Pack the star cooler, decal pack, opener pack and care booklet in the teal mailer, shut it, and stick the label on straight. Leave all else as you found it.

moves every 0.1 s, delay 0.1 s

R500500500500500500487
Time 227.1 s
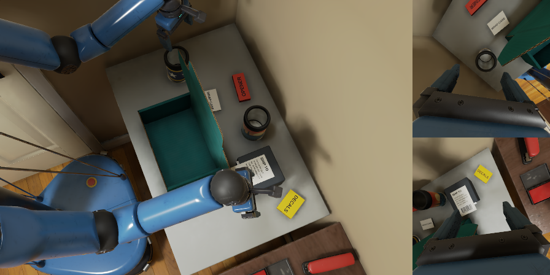C572 R531771298533594510512506401094e439742272 L479766416508600501443505418094e407735383

R503500500505510500500 L495506499500497495500
R508501499512526501500 L488516497501492487500
R513502499517537502500 L483525496500488480500
R516501500521543503500 L480529495499486477500
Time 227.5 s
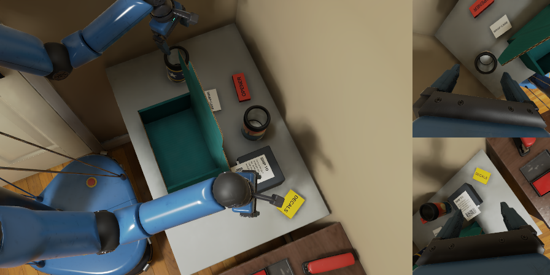C572 R533772298535593512486518403081e439742271 L476771416520598503451513414094e400739380

R518501501523545504500 L480531495497484475500
R520502501524545505500 L483533494495484475500
R519502501525544506500 L486533495493484475500
R517502501526543507500 L489532496491484475500
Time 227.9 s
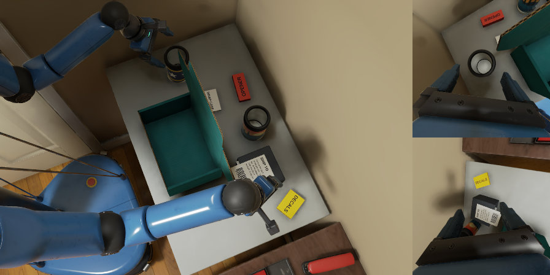C572 R541772298539590519429543444081e443741271 L468785413553584506479520404094e374748368

R513502501526543508500 L492529497490484475500
R508502500527543510500 L495526497490484475500
R506502500527542511500 L496522499491486479500
R505502499527541512500 L498516500493490484500
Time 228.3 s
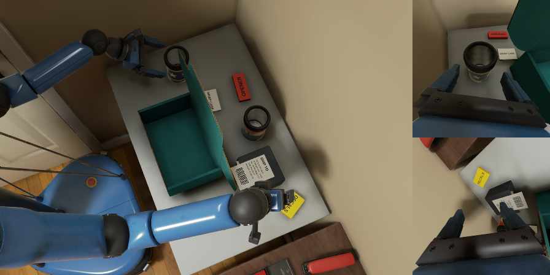C572 R547773299543586528410539517081e445740269 L465797412579561511508507401094e358749357

R505502498528541513500 L500509501496494490500
R506502498528541514500 L500504501
R507502498528540516500
R507502497528539517500 L500500499500500500500
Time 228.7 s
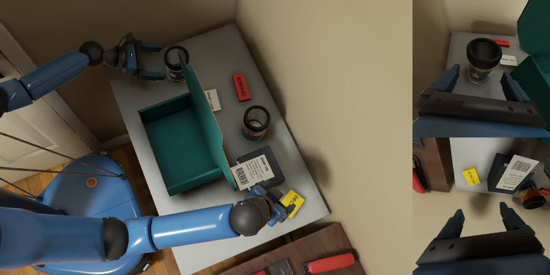C572 R549774298546581536436502577081e444741267 L465800412584552514517500401094e355748355

R507502499529539517500
R507502500529539518500
R507503501529537520500
R507502503530536521500
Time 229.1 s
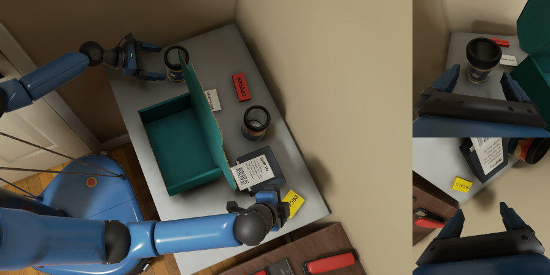C572 R552775298548576543494454588081e445740266 L464800412585551514517500401094e355748355

R507502503529536522500
R507502502529536522500
R508501500529536523500
R509501498529535524500
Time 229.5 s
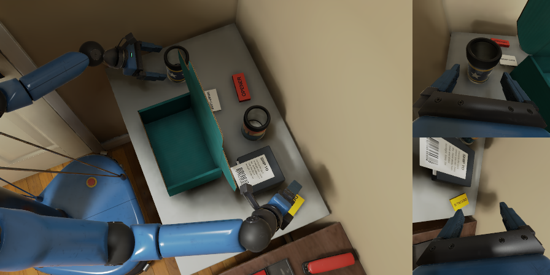C572 R556777299549571550554430547081e447739265 L465800412584552514517500401094e355748355

R510501496529534525500
R511501495529534526500
R511501496529533526500
R510502498529532527500
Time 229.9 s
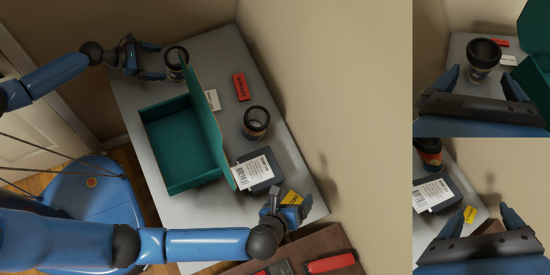C572 R560777297550567555586452481081e451737263 L465800412584552514517500401094e355748355

R509501500527528525500
R507501501523522520500
R504501501515514513500
R501500501506506506500
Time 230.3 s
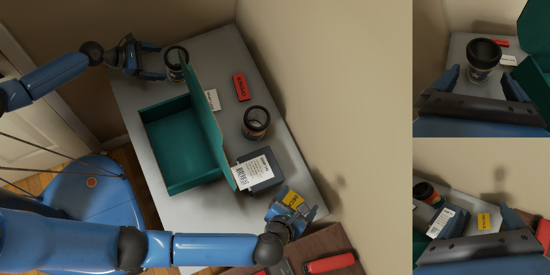C572 R564778297550562561579497439081e455735262 L465800412584552514517500401094e355748355

hold
R499500500
hold
L506504501
L515511503
